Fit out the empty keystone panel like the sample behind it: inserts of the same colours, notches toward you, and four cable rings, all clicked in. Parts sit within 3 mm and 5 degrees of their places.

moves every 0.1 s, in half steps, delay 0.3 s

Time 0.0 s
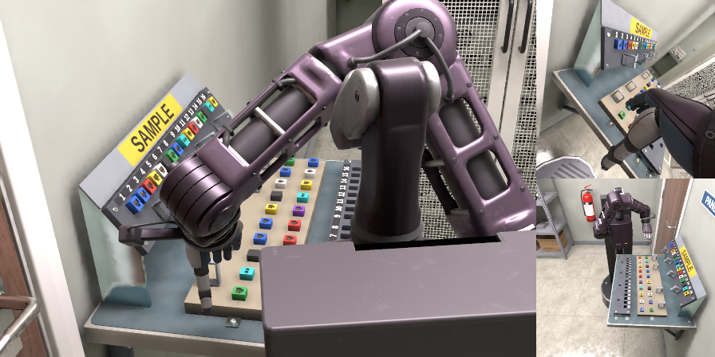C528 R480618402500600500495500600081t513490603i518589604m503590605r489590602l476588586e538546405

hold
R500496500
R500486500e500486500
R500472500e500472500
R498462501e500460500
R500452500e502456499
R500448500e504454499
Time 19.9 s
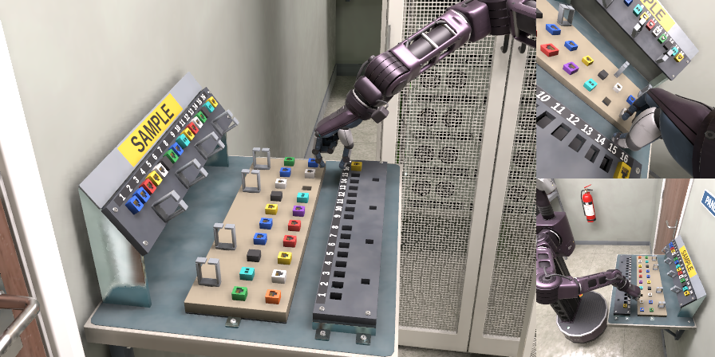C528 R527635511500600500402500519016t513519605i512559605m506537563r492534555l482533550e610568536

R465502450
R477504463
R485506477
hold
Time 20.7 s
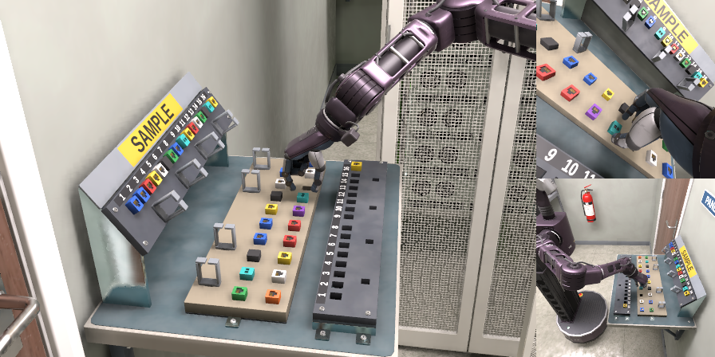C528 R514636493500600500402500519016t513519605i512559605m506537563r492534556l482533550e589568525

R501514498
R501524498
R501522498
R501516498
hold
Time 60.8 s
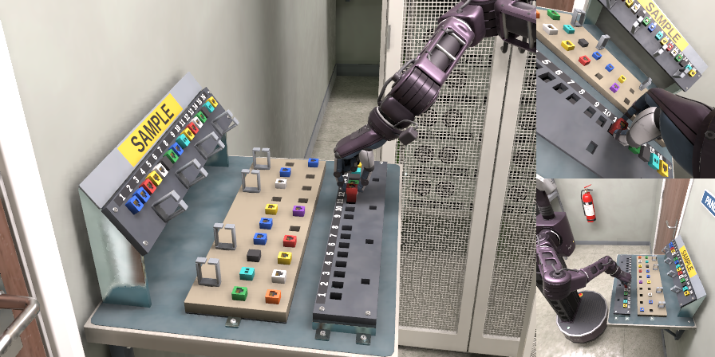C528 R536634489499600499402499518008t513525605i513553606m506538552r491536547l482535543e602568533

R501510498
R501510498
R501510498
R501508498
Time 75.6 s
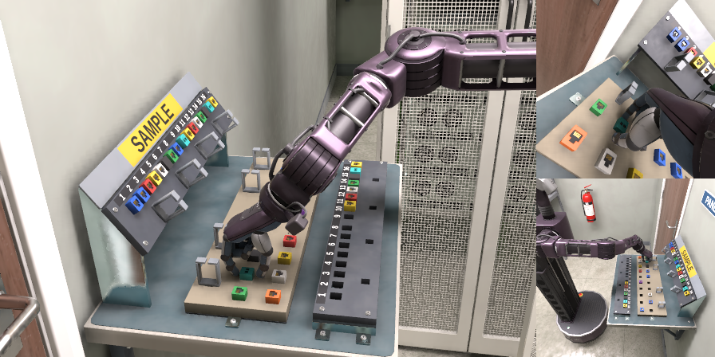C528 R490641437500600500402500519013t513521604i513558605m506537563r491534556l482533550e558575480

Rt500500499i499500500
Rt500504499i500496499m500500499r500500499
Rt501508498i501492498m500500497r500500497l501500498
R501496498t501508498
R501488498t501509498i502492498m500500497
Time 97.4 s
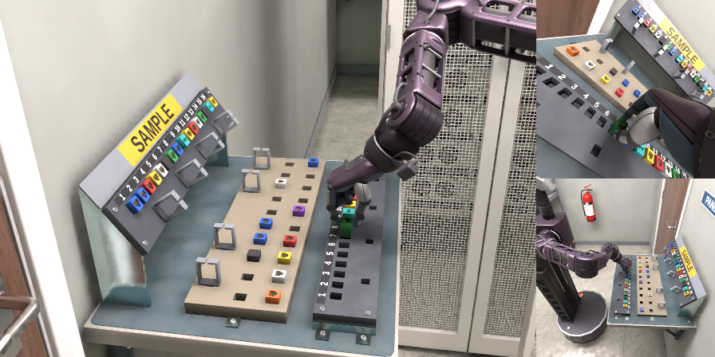C528 R530635460498600500402498520008t512525605i513553606m506538552r491536547l482535543e577566515

R501512498
R501512498
R501512498
hold
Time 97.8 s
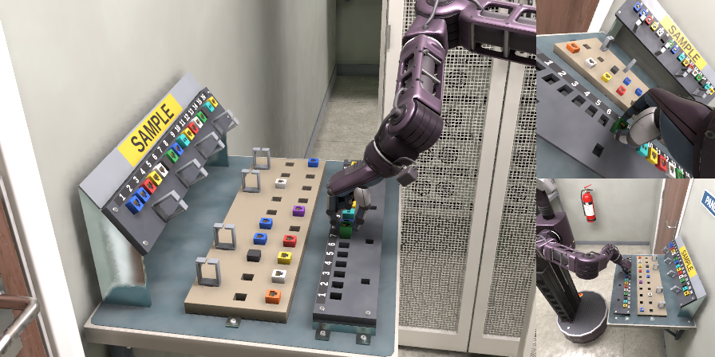C528 R530637461498600500402498520008t513525605i513553606m506538552r491536547l482535543e577568515

R501502498
hold
hold
R501500498t502508498i501492498
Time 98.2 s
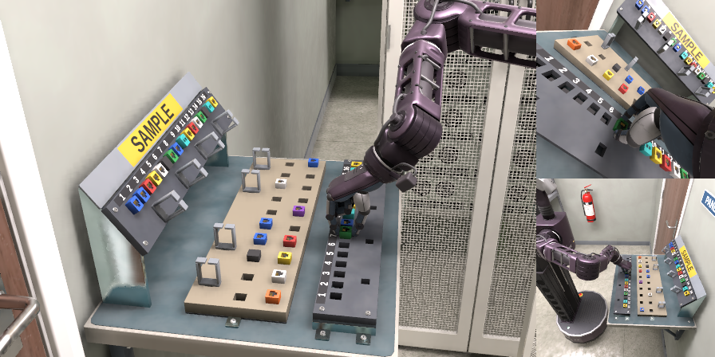C528 R530639461498600500402498520008t513525605i513553606m506538552r491536547l482535543e577569515

R501502498t500502500i500498500
Rt500499500i500501500
Rt500496500i500503500
R502492499499500498500t500495499i500506499
R498484499499498496500t500492500i500509499m500499504r500499504l500499501e502480501
R492480500t500496500i500506499m500499505r500499503l500498504
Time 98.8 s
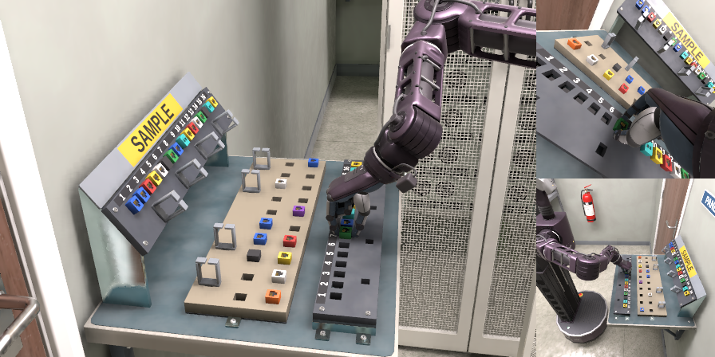C528 R530639461498600500402498520009t513524605i513554606m506538552r491536547l482535543e577570515

R486482502i500502500m499500506r500498504l500499503
R480490504m499500505r500499504l501499505
R476496505m500500505
R482508503r500501503l501499503
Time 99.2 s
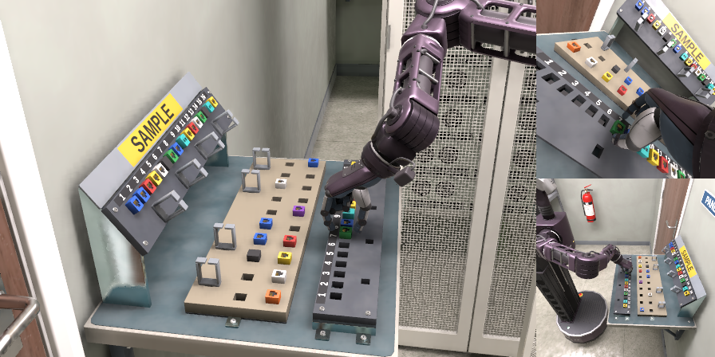C528 R529637461500600500402500519019t513518605i513562605m506537555r491535550l481534544e577567515

R490520501r500500502
R496524499m500500501l500500501
R500530500t500502500l500500501
R500530500t501503500
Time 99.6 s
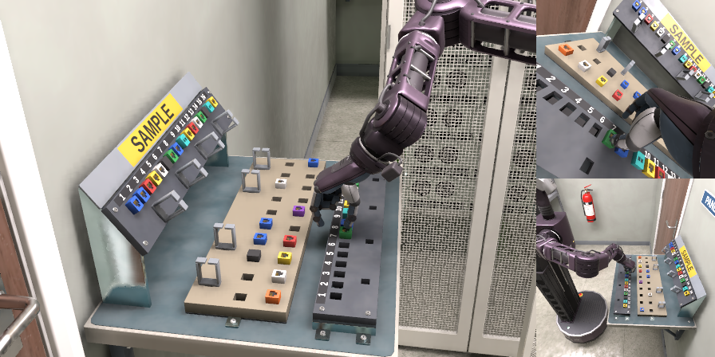C528 R525636462500600500402500519019t513518605i513561606m505537561r491534554l482533549e576567514

hold
hold
R499512502t502503501
R496496501i500498500
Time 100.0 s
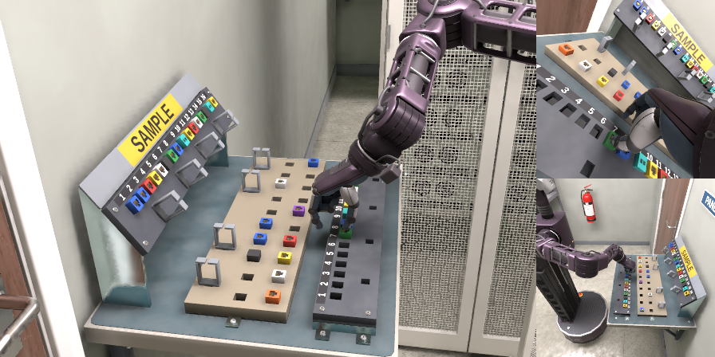C528 R525637462500600499402500519019t511517604i513561606m505537562r491534555l482533550e576567514

R489490497t501504500i500494499m500500499e496490495
R483488490t501509498i501489498m500500497r500500498l500500498e490486486
R470488484t500500499i499500500m499500500r500500501l501500500
R454492478m500500501r500500501
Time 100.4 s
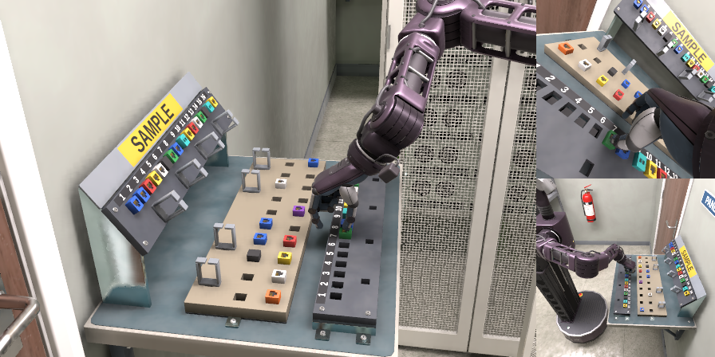C528 R524637462501600499402501519018t513518605i513561606m505537562r491534555l482533550e576567514

R435496471t499496501l500500501
R425500465i500502500
R421500463
R423500464
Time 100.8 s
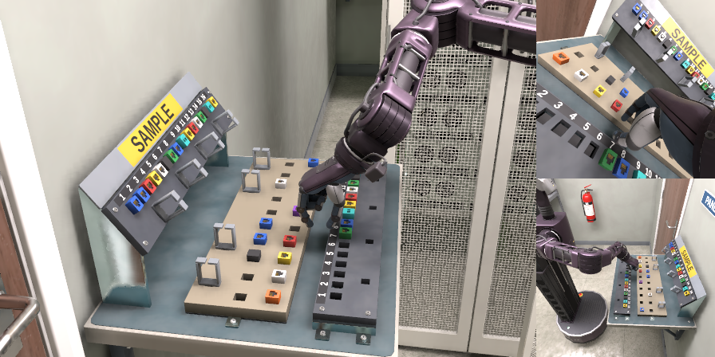C528 R518635460500600500402500519013t513521604i513557605m505537562r492533555l482533550e573565510

R435500469e469510444
R449500475e475504451
R466504483e484510467
R480506489e490514480
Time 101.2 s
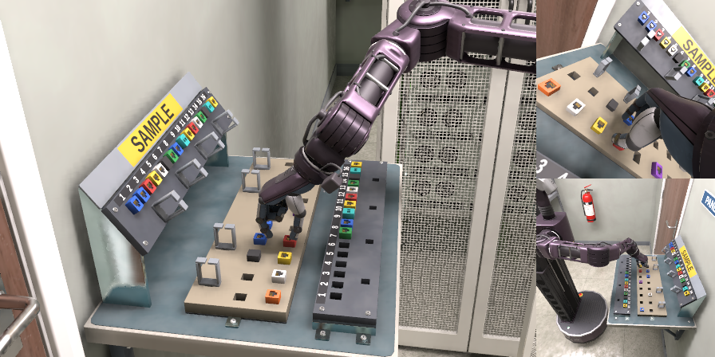C528 R501635452501600500402501519016t513519605i513559605m505537562r492534556l482533550e565568498

R490504495e495508489
hold
hold
hold
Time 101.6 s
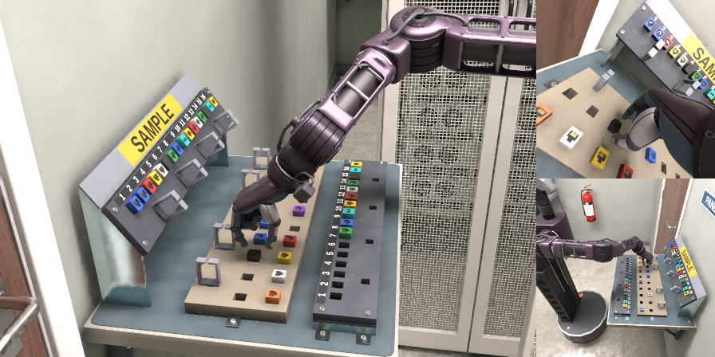C528 R493636449500600500402501519016t512519605i513559605m505537562r492534556l482533550e561570491

R502514499
R502526499
R501524498
R501514498502502499500
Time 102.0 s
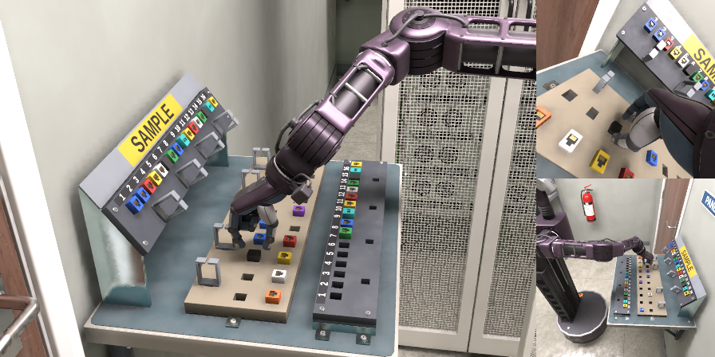C528 R492636449500600500402500519016t512519605i513559605m505537562r492534556l482533550e561570490

R501506498
R503502497500500500500
hold
Rt500506500i500496500
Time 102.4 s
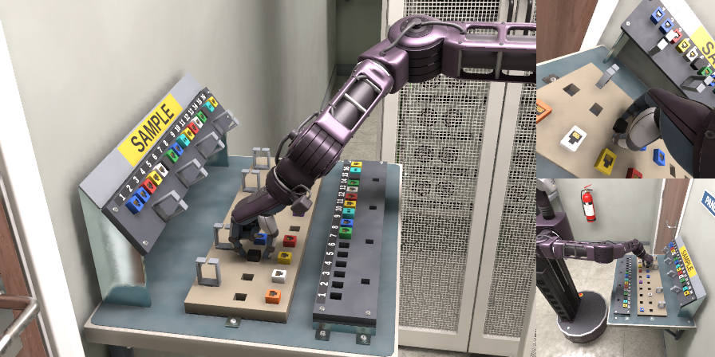C528 R492641449500600500402500520016t512519605i513559605m505537562r492534556l482533550e561573489

hold
Rt500506500i500496500
Rt500505500i500495500
Rt500505500i500495500
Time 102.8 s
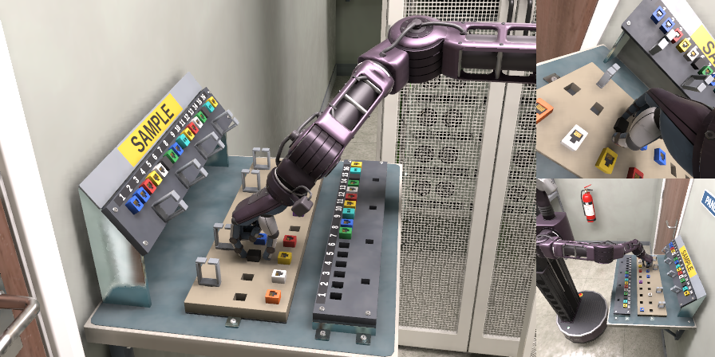C528 R492641449500600500402500520013t512522605i513557605m505537562r492534556l482533550e561573489

Rt500503499i500496499r500500499
Rt501508497i501492497m500500498r500500498l501501498
Rt501509497i502491497m500500497r500500497
Rt501510497i502490497
R501492498m500500497r500500498l500500498
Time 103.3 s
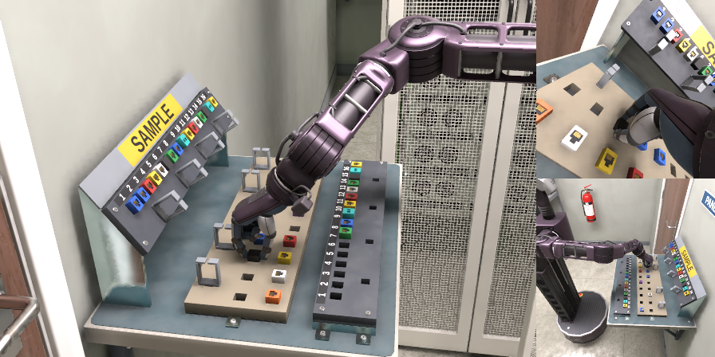C528 R492641449500600500402500520008t512525605i513555606m506537562r492534555l482533550e561573489

R501482498m500500497r500500498
R502472499r500500498l500500498
R502464499
R510458499m500500497r500500498l500501498
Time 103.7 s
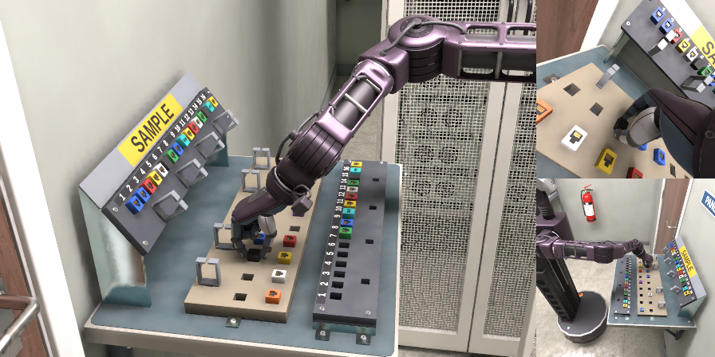C528 R492640449500600500402500520007t513526604i513554605m506537559r492534553l482534547e561573489

R525460501e509468518
R552470506e518466534
R576484509m500501498r500501498l500501498e526470547
R591494511
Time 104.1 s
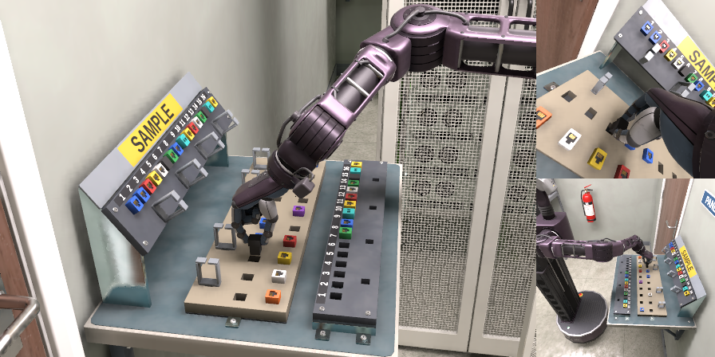C528 R494633449500600500402500520007t513526604i513554605m506537555r492533550l482534545e562569491

R593498511
R593500511
R589502512i501491498r500501499
R576508509e520498527
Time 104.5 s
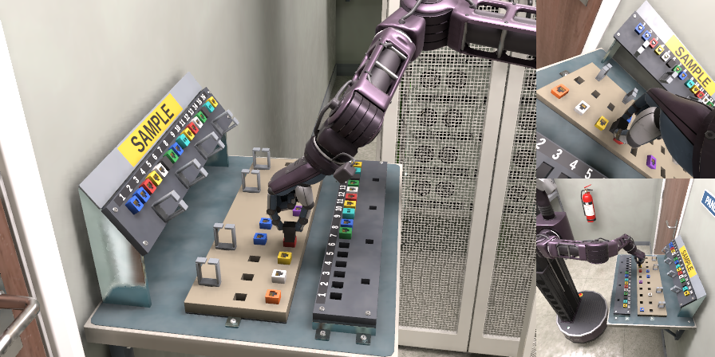C528 R509630451500600500402500520007t513526604i513554605m506538553r492534548l482535543e566563500

R558516506e513492515
R532520501e502492499
R512520499e499496498
Re496498493
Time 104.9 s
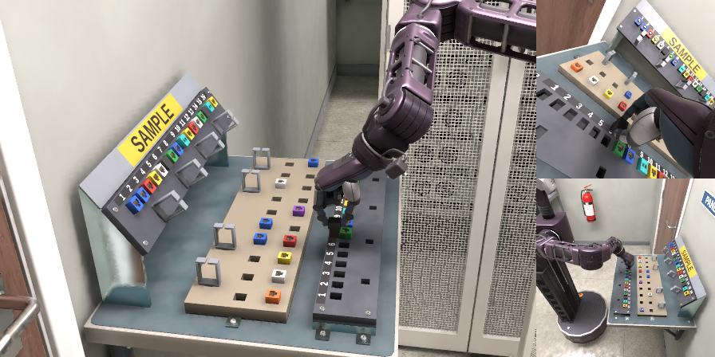C528 R526631454500600500402500520007t513526604i513554605m506538553r492535547l482535543e572562509

R501504498
hold
hold
hold
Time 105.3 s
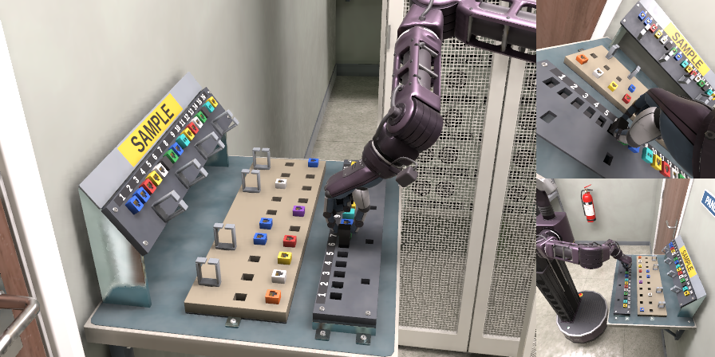C528 R529634454500600500402500520007t513526604i513554605m506538553r492535547l482535543e572561508

R501500498501500502500
R501502498502500506500
R502506499
R501510498
R501512498
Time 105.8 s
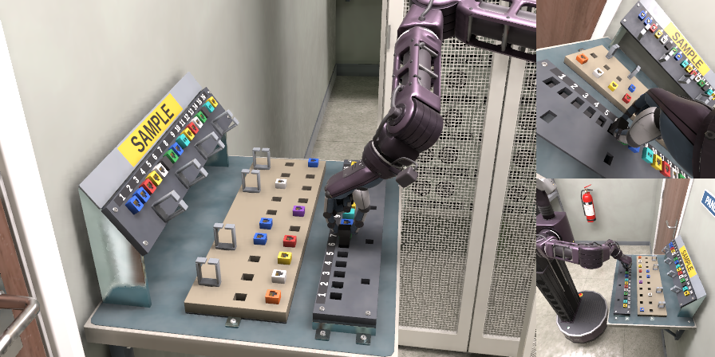C528 R529634454500600500402500520007t513526604i513554605m506538553r492535547l482535543e572561508

R501512498
R501510498
R501510498
R501512498
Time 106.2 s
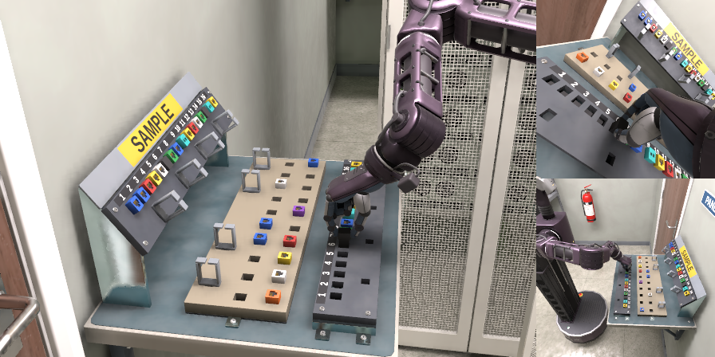C528 R529636454498600500402498520007t513526604i513554605m506538553r492535547l482535543e572563508

R501510498
hold
hold
hold
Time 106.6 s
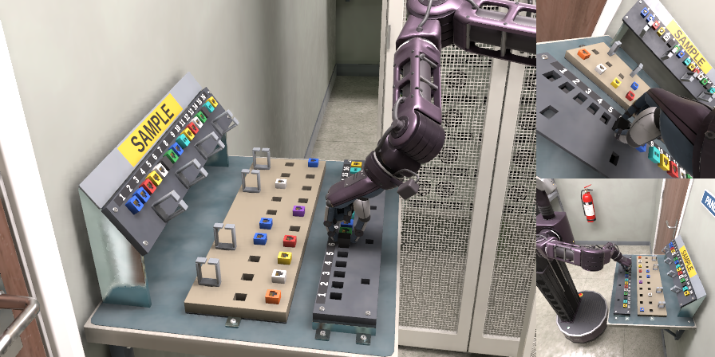C528 R529639454498600500402498520007t513526604i513554605m506538553r492535547l482535543e571565508

R501500498t501505499i501494499
Rt500501500i500499500
R502502499t500498500i500502500
R502500499t500496500i500504500
R499492498499500498500t500493500i500506500m500500501r500500501l500499501
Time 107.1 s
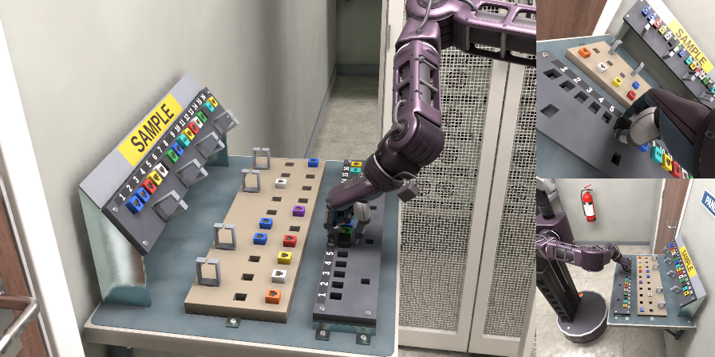C528 R529639454498600500402498520008t513526604i513555606m506538553r492535547l482535543e571566508

R498482499499500496500m500499504l500500502
R492478500i500502500m500498506r500499505l500499503
R486482502m500499506r500499504l501498503e501480498
R478490502m500500505l501498504
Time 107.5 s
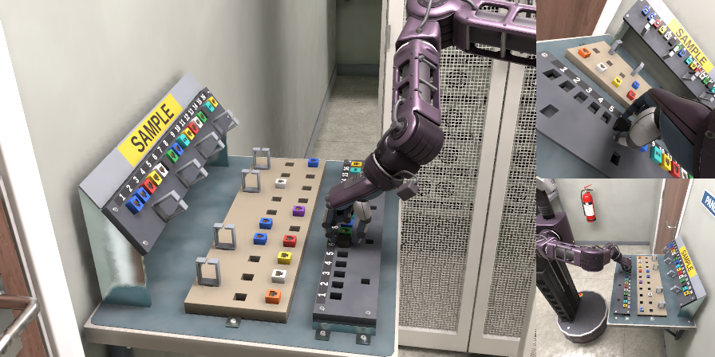C528 R529638454499600500402499520015t513521605i513560606m506538553r492535548l481535543e571565508

R476498503m500500504r500500502
R480508504l500500503
R488518501r500500502
R496524499
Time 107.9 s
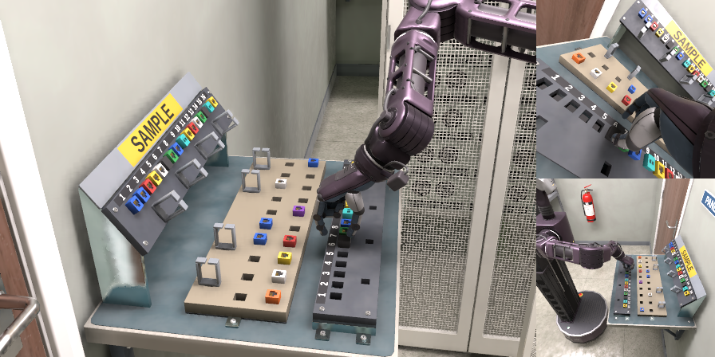C528 R525636455500600500402500520018t513519605i513561606m506536560r492534552l482533548e572562508

R500530500r500500502
R500530500
hold
R499530502502500499500
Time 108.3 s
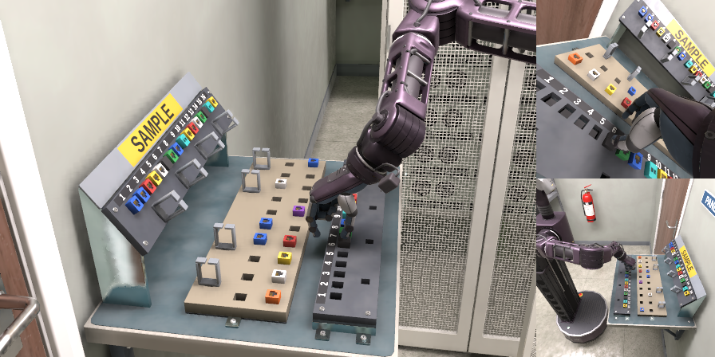C528 R523637455499600499402500520019t512517604i513561606m506536562r492534554l482533550e571563507

Rt502501501
hold
R499526502
R499512502t503501502
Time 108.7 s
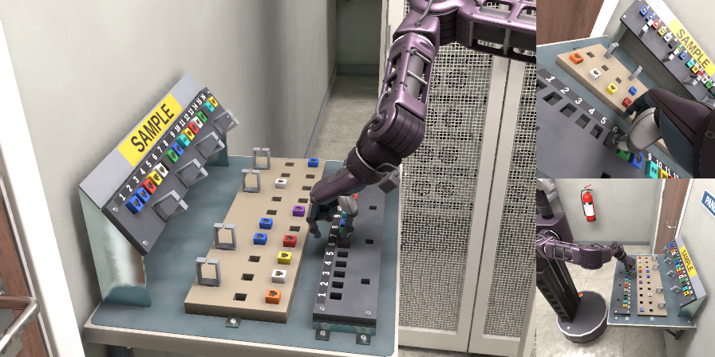C528 R523637455501600499402501519018t511518604i513561606m506536562r492534555l482533550e571564507

R496496501t502499501i500498499
R490490493t501503500i500493499m500500499
R484488480t499502500i499499500m499500500
R474490466t499501500e477494465
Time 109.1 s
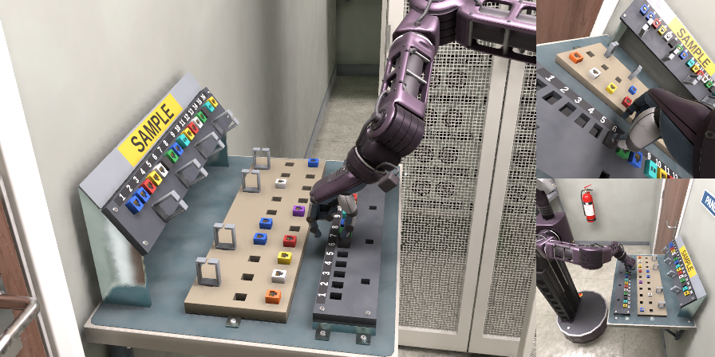C528 R523637456501600499402501520018t513518605i513561606m506536562r492534555l482533550e571564507

R459494453e469498451
R443496439i500501500e463502436
R436498431e463508429
R442500438e468512432
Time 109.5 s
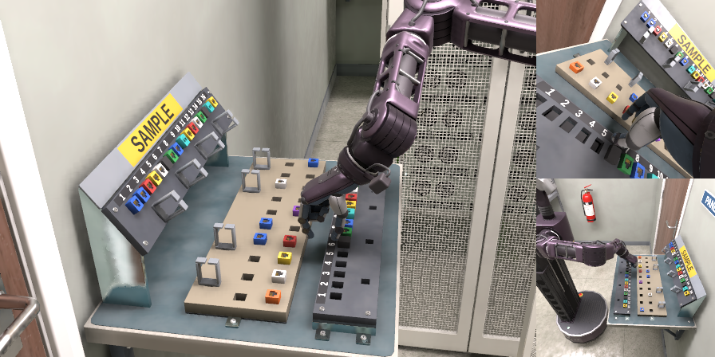C528 R518635451500600500402500520015t513520605i513559606m505536562r492534555l482533550e569563504

R455502451
R471504465
R483506476
R493504490
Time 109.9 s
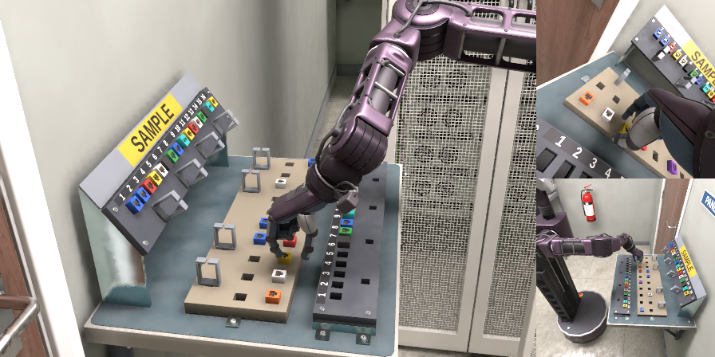C528 R506635439501600500402501520016t513519605i513559606m505536562r492534555l482533550e561564490

R499502496
hold
hold
R502512499
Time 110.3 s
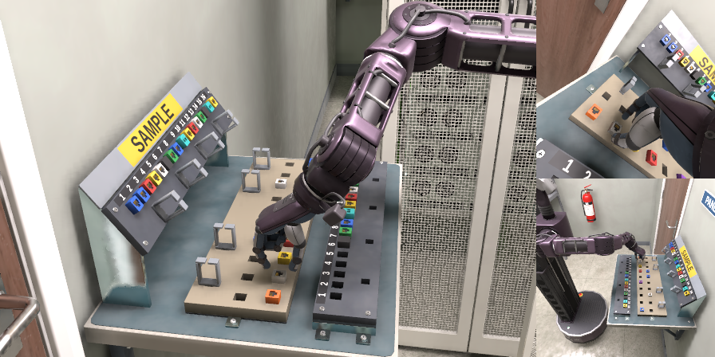C528 R502636434500600500402500520016t513519605i513559606m505536562r492534555l482533550e559566484

R502526499
R501524498
R501516498
hold
hold
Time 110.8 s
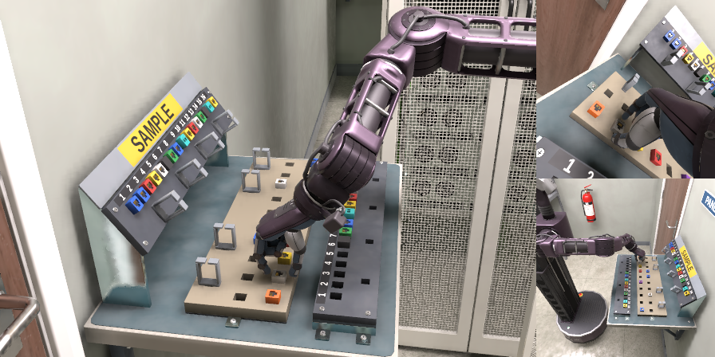C528 R502640435500600500402500520016t513519605i513559606m505536562r492534555l482533550e559568483

Rt500506500i500495500
hold
Rt500506500i500494500
Rt500506500i500494500
Rt500502500i500497500
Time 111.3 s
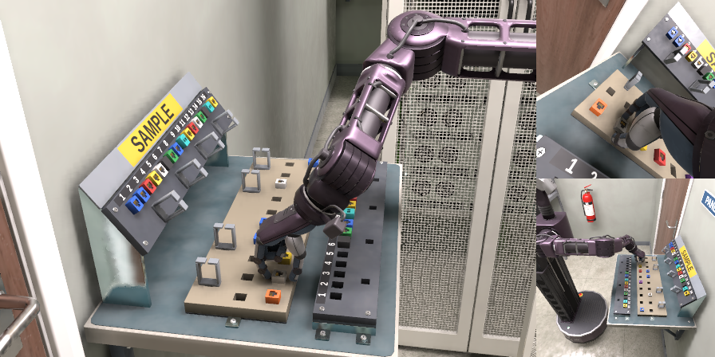C528 R502641435500600500402500520015t513520605i513559606m505536562r492534555l482533550e559570483

Rt500505498i501494498
Rt501510496i502489496m501500498r500500497l500500498
Rm501500497l501500498
Rt501511497
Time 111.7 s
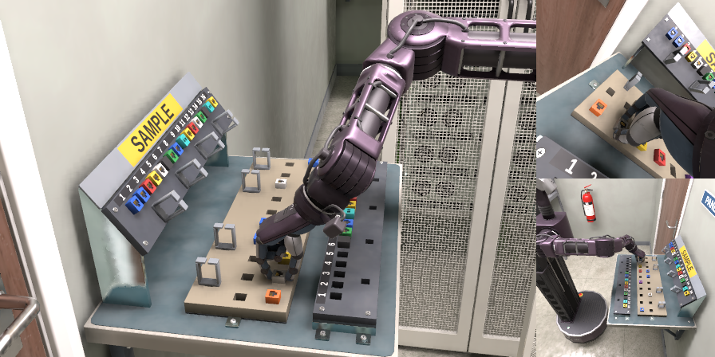C528 R502641435500600500402500520008t513525605i513555606m505536562r492534555l482533550e559570483

R501492498t501510498m500500497r500500498l501501498
R501482498m500500497r500500498
R502472499r500500498l500500498
R504464499m500500497r500500498l500500498e503474503
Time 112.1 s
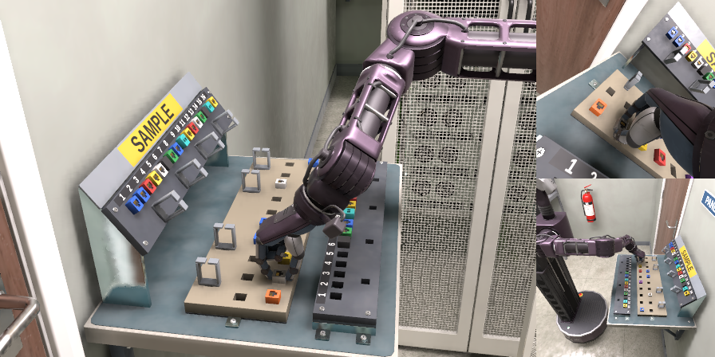C528 R502641435500600500402500520007t513526604i513554605m506536560r492534553l482533548e559570483

R511460503e508466512
R524458510t501510497m500500497r500500498l500500498
R548472523
R573486535
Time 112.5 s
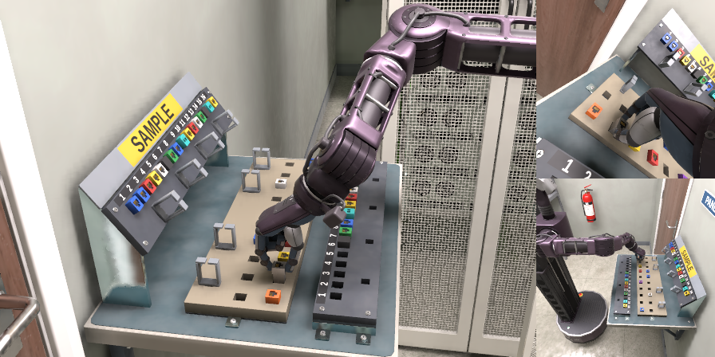C528 R502636435500600500402500520007t513526605i513554605m506536557r492534550l482533546e559566484

R584494540m500501499r499501499l500501499
R584498540e531484556
R571508536e525492543
R555516526
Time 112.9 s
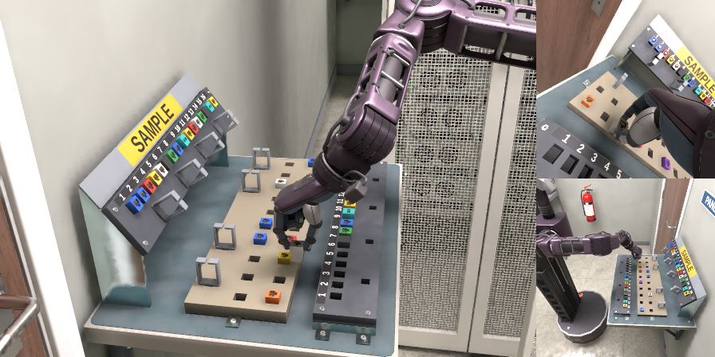C528 R511630439500600500402500520007t513526605i513554605m506536554r492534549l482534544e563561492

R531520514r500501499l500501499
R511520503
R501512498
R501504498
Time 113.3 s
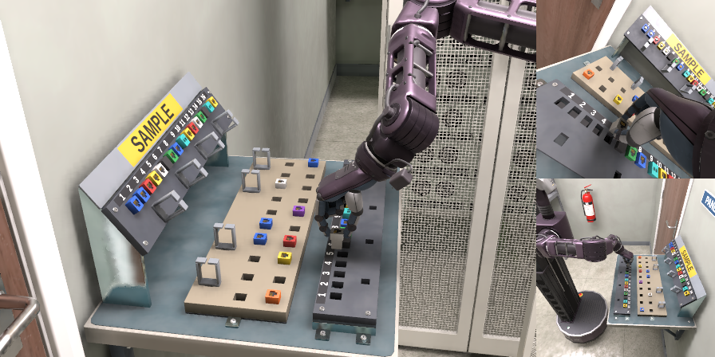C528 R526631447499600500402499520007t513526605i513554605m506537553r491535548l482535543e568559502

hold
hold
hold
R499502498500502500500
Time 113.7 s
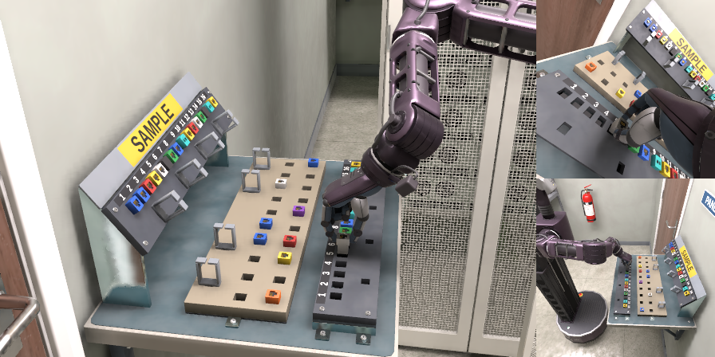C528 R528634448500600500402500520007t513526605i513554605m506537553r491536547l482535543e568561503

R499504498502504499500
R501506498
R501510496
R501512498
R501510498
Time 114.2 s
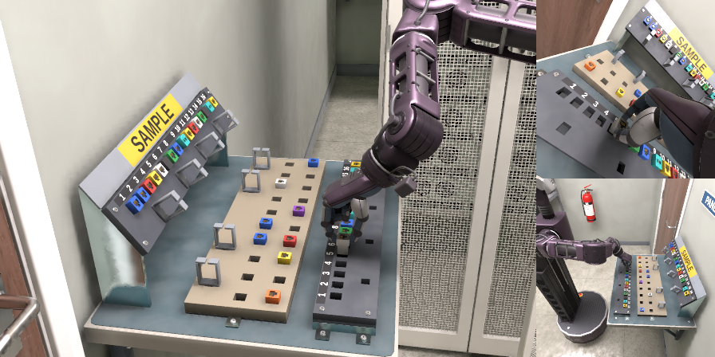C528 R528634448500600500402500521007t513526605i513554605m506537553r491536547l482535543e568561502

R501510498
R501512498
R501512498
R501508498
